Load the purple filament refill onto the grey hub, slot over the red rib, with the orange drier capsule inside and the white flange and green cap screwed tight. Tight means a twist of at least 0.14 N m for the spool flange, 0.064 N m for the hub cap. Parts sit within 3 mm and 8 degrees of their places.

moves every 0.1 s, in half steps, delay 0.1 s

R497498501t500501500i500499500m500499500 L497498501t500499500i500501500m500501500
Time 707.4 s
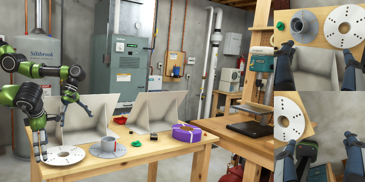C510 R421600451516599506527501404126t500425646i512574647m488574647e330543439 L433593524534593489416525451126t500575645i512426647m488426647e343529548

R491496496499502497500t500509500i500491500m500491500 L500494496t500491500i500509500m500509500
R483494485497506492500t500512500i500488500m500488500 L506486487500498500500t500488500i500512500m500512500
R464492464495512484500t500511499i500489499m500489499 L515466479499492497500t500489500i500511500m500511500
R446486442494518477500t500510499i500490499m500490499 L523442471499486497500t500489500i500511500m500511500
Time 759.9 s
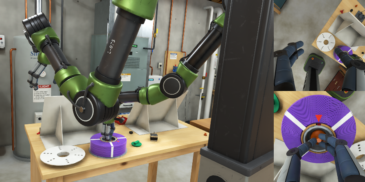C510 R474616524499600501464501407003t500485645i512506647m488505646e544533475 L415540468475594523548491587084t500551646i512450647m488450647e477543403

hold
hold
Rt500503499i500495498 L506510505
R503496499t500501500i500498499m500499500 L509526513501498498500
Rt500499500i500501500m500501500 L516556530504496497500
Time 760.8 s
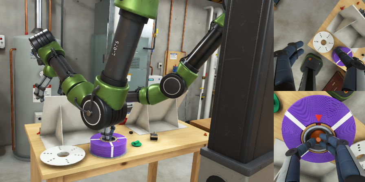C510 R474615524499600501464501407009t500482645i512509647m488507646e544533474 L418554477477594524545488589084t500551646i512450647m488450647e483544402

R522444500506498510500t500497500 L533630568502492492500
R550436503513494518500t500501500 L532630570498492490500
R583440504521492526500t500502500 L533630572491492487500
R619452508527488531500 L532630574482490482500
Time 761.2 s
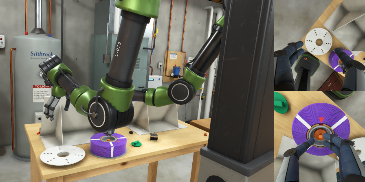C510 R479607525492600506466503406022t500479645i512519647m488518646e553538471 L423577488481596523540486591084t500551646i512450647m488450647e488545401

R642462511528484529500 L530626575475490479500
R657470513524482519500 L525620571471490477500
R656472515521482508500m500501500 L522608560470492479500
R647476515515484496500 L514586543477494484500
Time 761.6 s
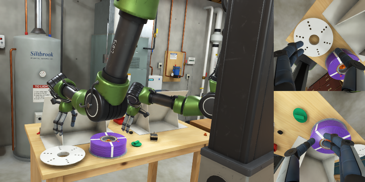C510 R501600527477596518473511404022t500480645i512519647m488518646e582547460 L428598500493599508533495594084t500551646i512450647m488450647e483542411

R633478515513486493500 L510560525486498488500
R605484510509490491500 L505532512494498495500
R576488504505492494500
R542492501
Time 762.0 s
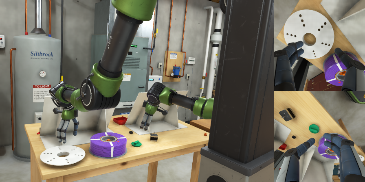C510 R522597530478595522481518403022t500480645i512519647m488519646e599548449 L429608505499600498531502595084t500551646i512450647m488450647e477537421

L501500498500500500500
hold
hold
hold
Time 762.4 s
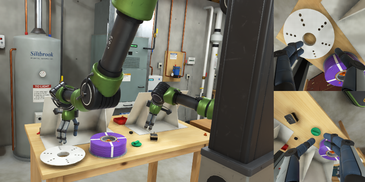C510 R525596530479595523483519403022t500480645i512519647m488519646e601547446 L429609505499600498531502595084t500551646i512450647m488450647e477537422

hold
hold
hold
R502500496
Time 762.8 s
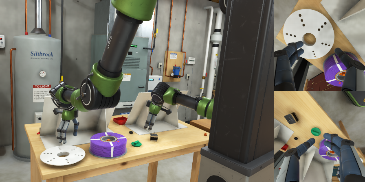C510 R525596530479595523483519403022t500480645i512519647m488519646e601547446 L429609505499600498531502595084t500551646i512450647m488450647e477537422

hold
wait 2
Lt500510500i500509500m500509500
Lt500506501i500512500m500512500
Lt500505501i500512500m500512500
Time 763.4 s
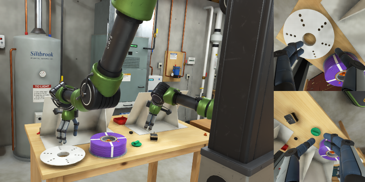C510 R525597530479595523483519403022t500480645i512519647m488519646e602547446 L429609505499600498531502595085t500553646i512451647m488451647e477537422

Lt500505501i500510500m500510500
Lt500506500i500509500m500509500
Lt500507500i500508500m500508500
Lt500507499
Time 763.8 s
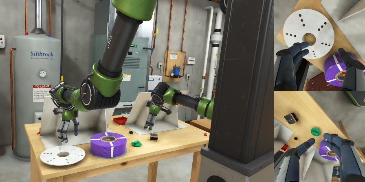C510 R525597530479595523483519403022t500480645i512519647m488519646e602547446 L429609505499600498531502595079t500562647i512465647m488465647e477537422

Lt500507499
Lt500506499
hold
hold
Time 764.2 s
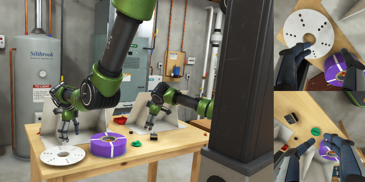C510 R525597530479595523483519403022t500480645i512519647m488519646e602547446 L429609505499600498531502595083t500570646i512470647m488470647e477537422

hold
L501506498
L501516498
L501536498
L500552496
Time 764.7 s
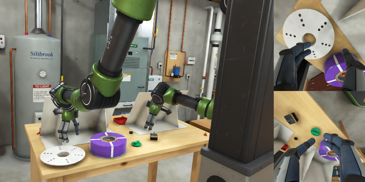C510 R525597530479595523483519403022t500480645i512519647m488519646e602547446 L429610505499600498531502595085t500572646i512470647m488470647e476537422

L500562496
L502562496
L501554498
L501542498
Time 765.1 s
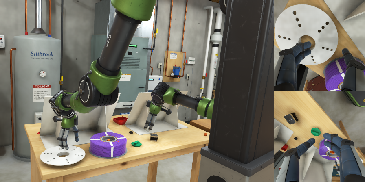C510 R525597530479595523483519403022t500480645i512519647m488519646e602547446 L429619504500600498531502595085t500572646i512470647m488470647e474535424

L501528498
L501516498
hold
hold
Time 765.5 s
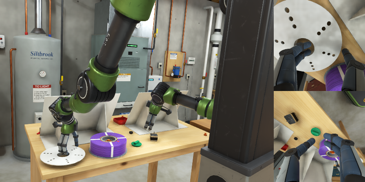C510 R525597530479595523483519403022t500480645i512519647m488519646e602547446 L429625505499600498531502595085t500572646i512470647m488470647e472533427

hold
hold
Lt500496500i500505501m500505501
hold
Lt500495500i500505501m500505501
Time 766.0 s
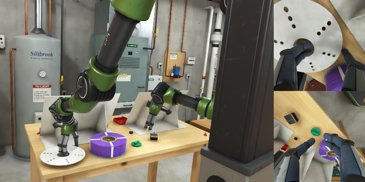C510 R525597530479595523483519403022t500480645i512519647m488519646e602547446 L429626504499600498531502595080t500570646i512472647m488472647e472533427

Lt500494500i500505501m500505501
Lt500493501i500505501m500505501
Lt500492501i500506501m500506501
Lt500490501m500506500
Lt500489501i500507499m500507499
Li500508499m500508499
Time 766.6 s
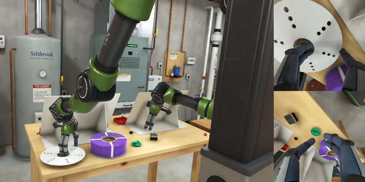C510 R525597530479595523483519403022t500480645i512519647m488519646e602547446 L429626505499600498531502595070t500563646i512476650m488477650e472533427

hold
Lt500491502
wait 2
L501496498
L503488499
L505472498
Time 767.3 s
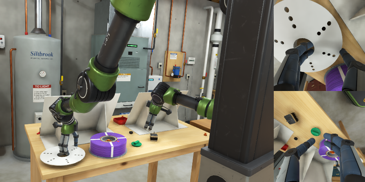C510 R525597530479595523483519403022t500480645i512519647m488519646e602547446 L429626504499600498531502595069t500564645i512477650m488477650e472533427

L510456498
L524438501500500500500
L543426504497498501500
L569424514496498500500
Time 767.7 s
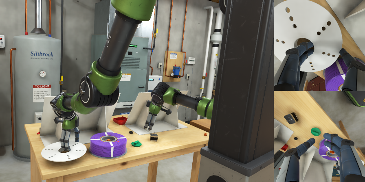C510 R525597530479595523483519403022t500480645i512519647m488519646e602547446 L431618505499600498531502595069t500563646i512477650m488477650e475536424

L589426527495498502500
L604438543495500502500
L610448557495500502500
L612462567
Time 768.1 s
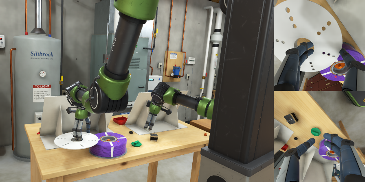C510 R525597530479595523483519403022t500480645i512519647m488519646e602547446 L446607510498600496530505595069t500563646i512477650m488477650e483539421

L612472571
L612482576
L610490575
L598498573
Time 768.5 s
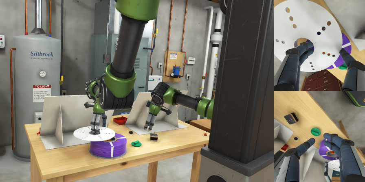C510 R525597530479595523483519403022t500480645i512519647m488519646e601547446 L464603522498600494530506595069t500563646i512477650m488477650e489538427

L581508565
L555514550500502500500
L535516533
L517512515
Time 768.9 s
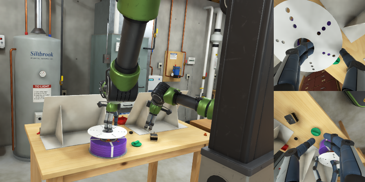C510 R526597530479595523483519403022t500480645i512519647m488519646e602547446 L477604533498600494531507595069t500563646i512477650m488477650e492533436

hold
hold
hold
hold
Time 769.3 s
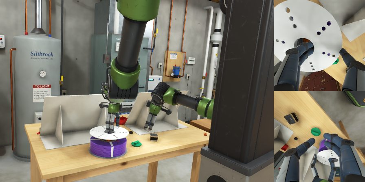C510 R525597530479595523483519403022t500480645i512519647m488519646e602547446 L478606535498600494531506595069t500563646i512477650m488477650e493531439

hold
L498498499
hold
hold
hold
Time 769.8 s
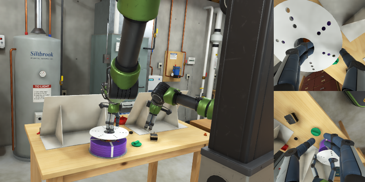C510 R526597530479595523483519403022t500480645i512519647m488519646e602547446 L478606535498600494531506595069t500563646i512477650m488477650e492531439

hold
L499502497
L499506497
L499514497
L500518496502500501500
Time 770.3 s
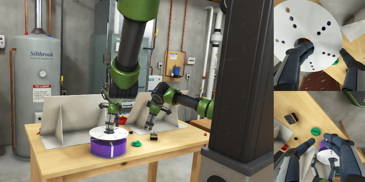C510 R526597530479595523483519403022t500480645i512519647m488519646e602547446 L478607535498600494531506595069t500563646i512477650m488477650e492531439

L503520495502506501500
L507520495502514501500
L510518494500528500500
L515514492500540500500
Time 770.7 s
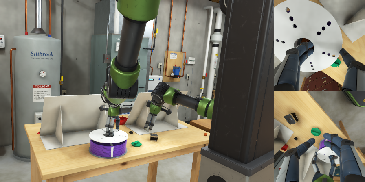C510 R526597530479595523483519403022t500480645i512519647m488519646e602547446 L479610535497600495535506593069t500563646i512477650m488477650e492531439

L517512488500552500500
L518508487501560498500
L521506481501572498500
L521504475500584500500
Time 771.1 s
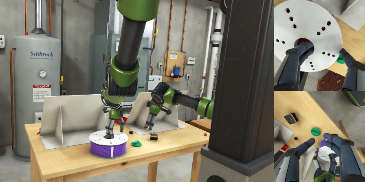C510 R526597530479595523483519403022t500480645i512519647m488519646e602547446 L481613533496600496562506579069t500563646i512477650m488477650e492530441

L522504469500598500500
L519502462500608500500
L514502458498616499500
L509502455498618499500
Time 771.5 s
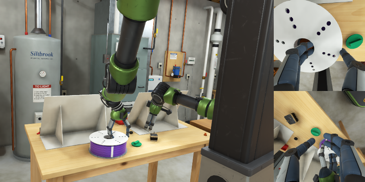C510 R526597530479595523483519403022t500480645i512519647m488519646e602547446 L485613528494600499594506534069t500563646i512477650m488478650e491528443

L500502455498620499500
L494502454498620499500
L486502457497620501500
L480502459499618502500
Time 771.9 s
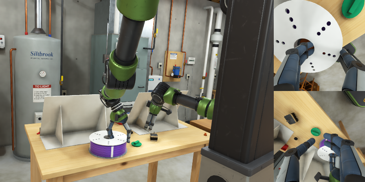C510 R526597530479595523483519403022t500480645i512519647m488519646e601547446 L485613522495600504594506466069t500564645i512477650m488478650e490524447

L473502464499618502500
L469502469499620502500
L463500475499620502500
L461500480499620502500
